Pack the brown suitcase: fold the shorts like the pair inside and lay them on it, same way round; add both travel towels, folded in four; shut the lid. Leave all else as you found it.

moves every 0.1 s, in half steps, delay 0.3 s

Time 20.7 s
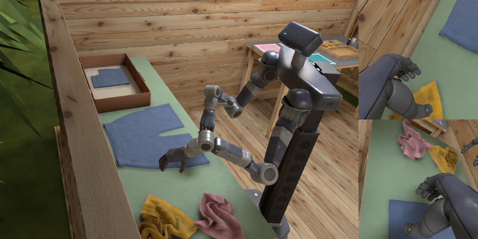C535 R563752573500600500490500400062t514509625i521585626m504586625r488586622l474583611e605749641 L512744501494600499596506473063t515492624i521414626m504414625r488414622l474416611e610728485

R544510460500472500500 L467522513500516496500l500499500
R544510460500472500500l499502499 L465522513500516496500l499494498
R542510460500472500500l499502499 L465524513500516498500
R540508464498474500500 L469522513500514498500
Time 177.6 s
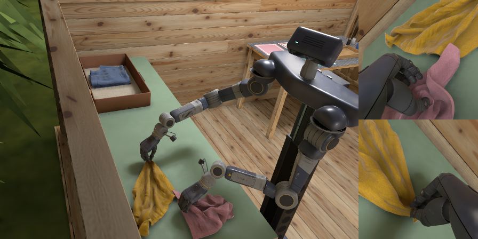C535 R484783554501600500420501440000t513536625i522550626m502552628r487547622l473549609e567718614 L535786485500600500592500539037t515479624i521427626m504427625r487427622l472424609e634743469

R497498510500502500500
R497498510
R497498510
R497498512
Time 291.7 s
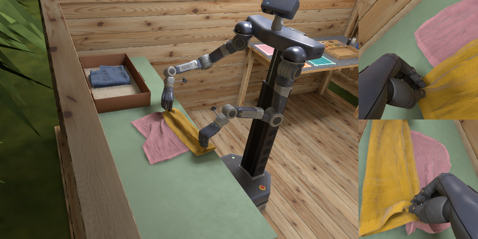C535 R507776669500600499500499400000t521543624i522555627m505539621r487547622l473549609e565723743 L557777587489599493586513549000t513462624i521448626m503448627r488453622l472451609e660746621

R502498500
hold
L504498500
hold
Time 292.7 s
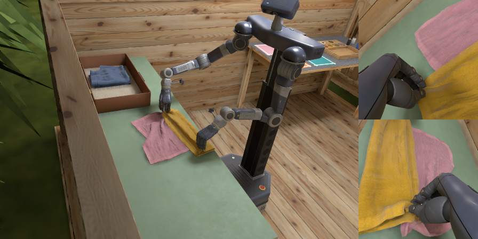C535 R505778667500600500505500400000t521543624i522556627m505539621r487547622l473549609e561721739 L554779586488599493586514550000t513462624i521448626m503448627r488453622l472451609e658746620

R495502493500494502500 L492504495497500508500
R499502494 L496506498497500506500
R500502498500496500500 L500506498498500504500
R502504500 L502506498
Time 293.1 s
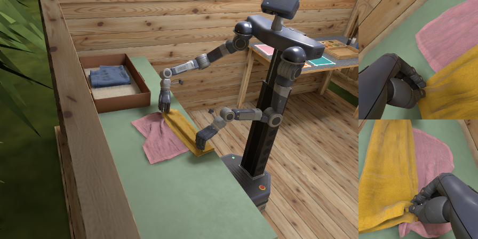C535 R503779667500600500507500400000t521543624i522556627m505539621r487547622l473549609e560720738 L553780585485598491586518548000t513462624i521448626m503448627r488453622l472451609e659746620

R504506500500496500500 L504508500500500500500
R508508501 L508510503500500498500
R508508501500496502500 L510510503502500496500
R508506503 L508508503
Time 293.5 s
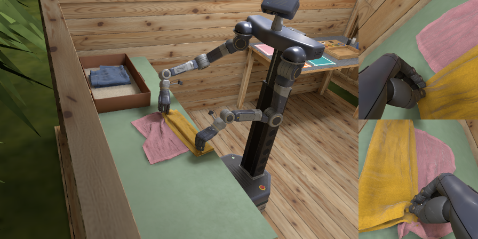C535 R503780666500600500510500401000t521543624i522556627m505539621r487547622l473549609e559720736 L552782585483598490585520548000t513462624i521448626m503448627r488453622l472451609e659746621

R508504503 L508506503
hold
hold
hold
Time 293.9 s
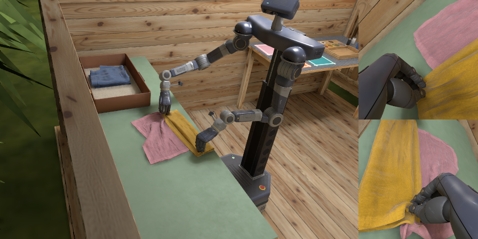C535 R504782666499600500512500401000t521543624i522556627m505539621r487547622l473549609e560720736 L553784585484598491586518548000t513462624i521448626m503448627r488453622l472451609e660746621

Rt502543472i496467483m501496497 Lt508456474r500500499
Rt499529483i497479490m500505500r500507500l498506501 Lt506468484i499515492m502508493r499493500l498494502
Rt496501497i499500498m499520504r499517501l497517501 Lt503495497i500494499m501489499r499484501l498484502
Rt494478500i499516499m498529504r499524500l499523500 Lt501517501i499480500m501483499r500476500l500478501
Rt493474501i498516498m500527504r501517500l501520499 Lt499522501i497479500m500480499r500483499l502480499
Rt495475501i498517498m500521501r501510499 Lt500521501i498483500m500486499r501490499
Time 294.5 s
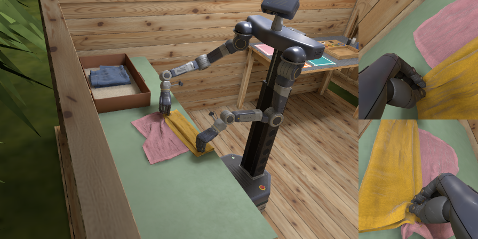C535 R505782666499600500512500401000t521543624i523556627m505540621r487548622l472550610e560721736 L554784586484598491586518548000t514462624i522448626m503447627r487451622l472450609e660746621

Rt499490500i499507499r501506499l501506499 Lt500508500i499494500m500494499r501495500l501494499
Rt500498500i500502500m500504500
Lt500499500i500501500
Rt500501500i500499500 Lr500499500
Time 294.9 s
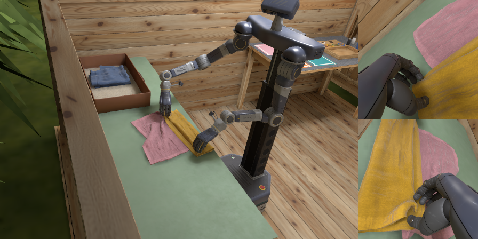C535 R505782666499600500512500401036t515521624i521573625m504571625r487571622l472574610e560721736 L554784586484598491586518548038t515480624i521426625m504426626r487429622l472426610e660746621

Ri500499500
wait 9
R502482500500506498500 L502484500500500498500
R502466500500512498500e498492516 L500466500502500496500
R500460498500520500500e502494522 L498456500502500496500
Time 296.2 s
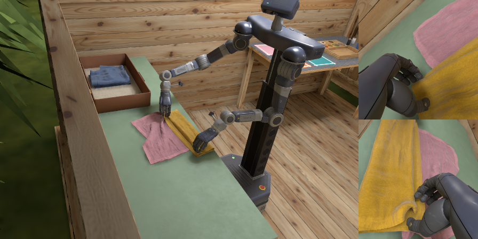C535 R505782666499600500512500401040t515519624i521574625m504575625r488575621l472577609e560721736 L554784586484598491586518548040t515481624i521425625m504425625r488425622l472423609e660746621

R500462496502528500500 L498458498503500494500
R499474494500532500500 L494470497503500494500e476494474
R497488492500534500500 L490484495503502494500
R497496490500534500500 L489492493505502494500
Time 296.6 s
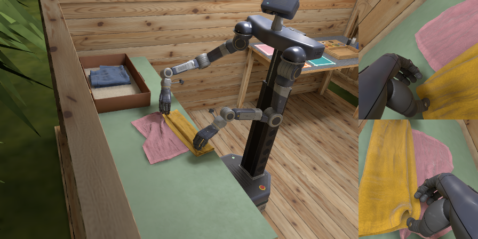C535 R504776666500600500503500400040t515519624i521574625m504575625r488575621l472577609e561720739 L553778585487599492586516549040t515481624i521425625m504425625r488425622l472423609e658746620

R495496487500534500500 L485494492503502494500
R495498485500534500500 L479494492502502496500
R496498483500534500500 L475496492502504496500
R494498479500534500500 L473496491502504496500
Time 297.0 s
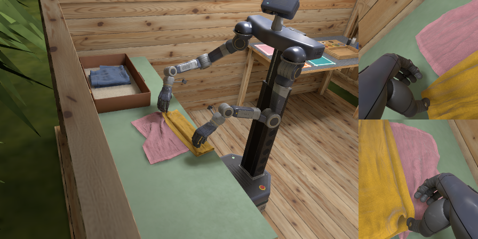C535 R503773664500600500478500403040t515519624i521574625m504575625r488575621l472577609e564722742 L551774585491599495587510548040t515481624i521425625m504425625r488425622l472423609e654744615

R492498477500534500500 L469494489502502496500
R493498473500534502500e494500483 L465496487502502496500
R491498473500536502500 L463496486502502496500
R489496471500536500500 L459496486502502496500
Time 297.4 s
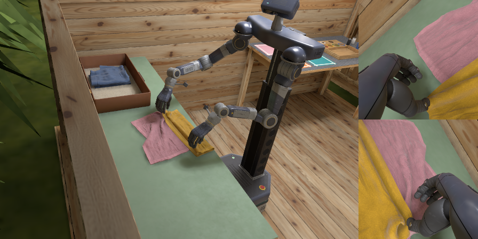C535 R501773660501600500450500413040t515519624i521574625m504575625r488575621l472577609e565724740 L545773583495600497589506546040t515481624i521425625m504425625r488425622l472423609e645741609

R491498471500534500500 L457498486502502496500
R492498475500526500500 L465498489502502496500
R496498483500518500500 L477498492
R499496492500510502500 L488496497500502500500
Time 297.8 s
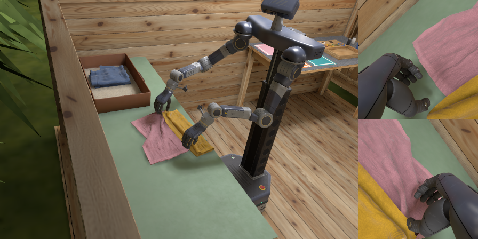C535 R499772654501600500429500430040t515519624i521574625m504575625r488575621l472577609e564724734 L536773579499600499589502545040t515481624i521425625m504425625r488425622l472423609e635736604

R502498498
hold
L504500500
hold
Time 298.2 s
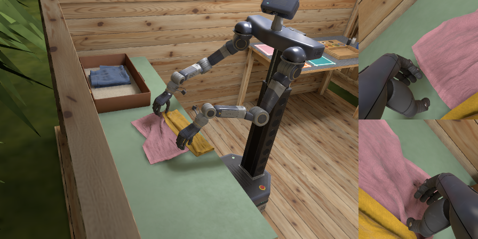C535 R497773650500600500421500438040t515519624i521574625m504575625r488575621l472577609e563725731 L531773578501600500590500544040t515481624i521425625m504425625r488425622l472423609e631733602

hold
R502500500 L502500500
L502500500
R502500502
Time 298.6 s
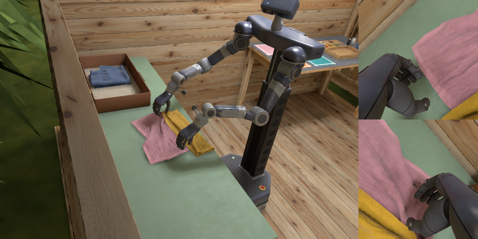C535 R497773650500600500421500439040t515519624i521574625m504575625r488575621l472577609e563725731 L531773578500600500590500543040t515481624i521425625m504425625r488425622l472423609e631733602

hold
hold
hold
B503500499
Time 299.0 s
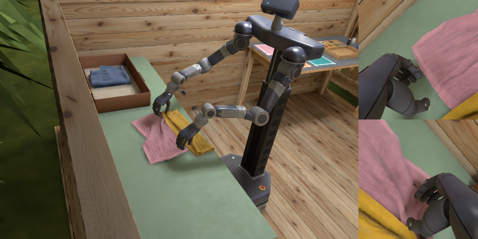C535 R497773651500600500421500438040t515519624i521574625m504575625r488575621l472577609e563725731 L531773578500600500590500543040t515481624i521425625m504425625r488425622l472423609e631733602

B511501498
B522501496
B533502493
B541502492
R496502498500500498500 B545502491
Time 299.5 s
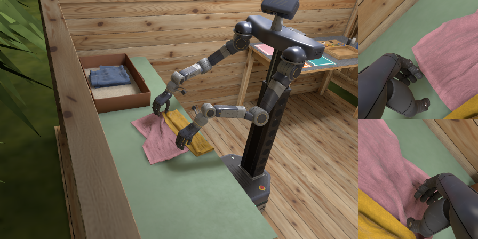C535 R496772651500600500421500439040t515519624i521574625m504575625r488575621l472577609e562725731 L530772578500600500590500543040t515481624i521425625m504425625r488425622l472423609e629733601

B546502491
B543502491
B537502492
B529501494
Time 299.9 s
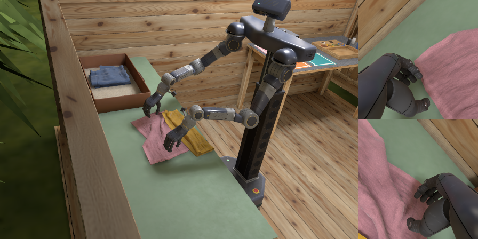C535 R480773645501600500420500441040t515519624i521574625m504575625r488575621l472577609e548724724 L512773571500600500591500541040t515481624i521425625m504425625r488425622l472423609e613733593

B519501496
hold
hold
hold
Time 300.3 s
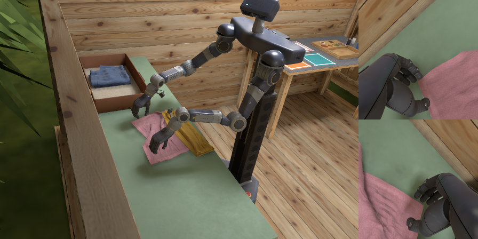C535 R465773641501600500418501443040t515519624i521574625m504575625r488575621l472577609e535725718 L495773566500600500592500539040t515481624i521425625m504425625r488425622l472423609e597733585

R504498500
hold
hold
hold
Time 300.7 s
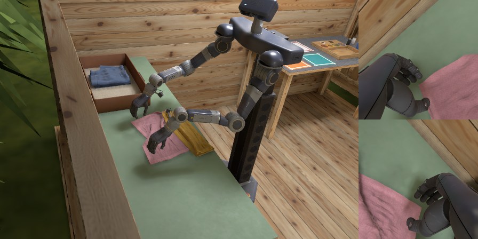C535 R464772641500600500418500443040t515519624i521574625m504575625r488575621l472577609e534725718 L494772566500600500592500539040t515481624i521425625m504425625r488425622l472423609e595733585

hold
hold
hold
R502508500 L502508500
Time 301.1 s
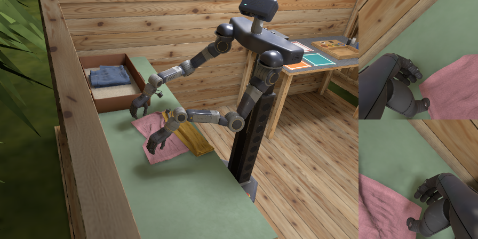C535 R463773640501600500418500443040t515519624i521574625m504575625r488575621l472577609e533725717 L493773566500600500592500539040t515481624i521425625m504425625r488425622l472423609e595733585

R502518500 L502518500
R504530502 L502530500
R504540504 L504540500
R504544504 L504544502
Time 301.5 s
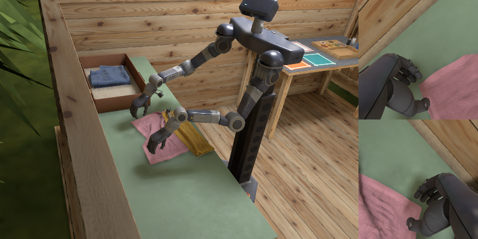C535 R463774640501600500418500443040t515519624i521574625m504575625r488575621l472577609e534725717 L493773566500600500592500539040t515481624i521425625m504425625r488425622l472423609e595733585

R504542502500500502500 L504542502
R504534502 L504534500
R504522502 L504524500
R502508502 L502510500
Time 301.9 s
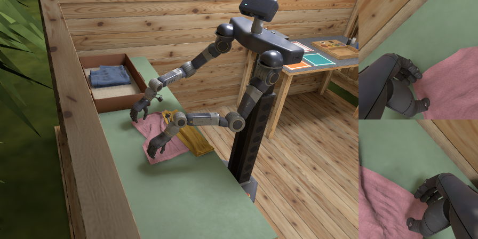C535 R464782641501600500418500443040t515519624i521574625m504575625r488575621l472577609e536727716 L493782566500600500592500539040t515481624i521425625m504425625r488425622l472423609e596734586

hold
hold
hold
R502500500
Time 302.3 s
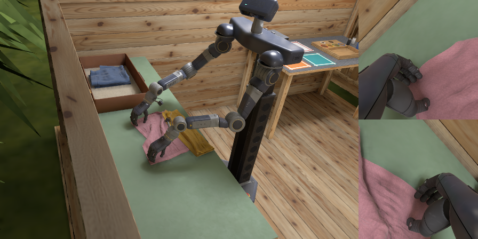C535 R464787641500600500418500443040t515519624i521574625m504575625r488575621l472577609e537728715 L494788566500600500592500539040t515481624i521426625m504425625r488425622l472423609e596735586

hold
hold
L502496502
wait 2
Ri500501501
Rt500501501
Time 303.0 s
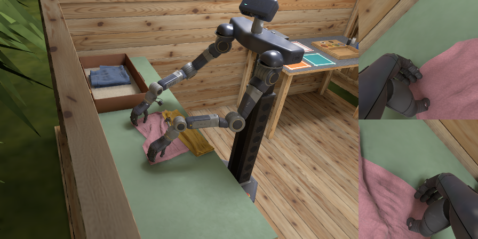C535 R464787641500600500418500443040t515519624i521574625m504575625r488575621l472577609e537728715 L494787566500600500592500539040t515481624i521426625m504425625r488425622l472423609e596734586

R502500500 L502500500
R502504500
L502500500
R502504502i500501500
L500502500
Rt500500499
Ri501501499
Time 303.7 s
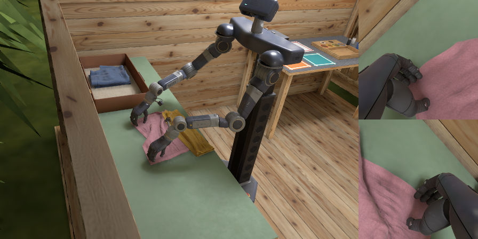C535 R464788641500600499418500443040t515519625i521574626m504575625r488575621l472577609e537728715 L494787566500600500592500539040t515481624i521426625m504425625r488425622l472423609e596734586

Rm500500501
hold
R504504500i500501500
R502504500 L502500498
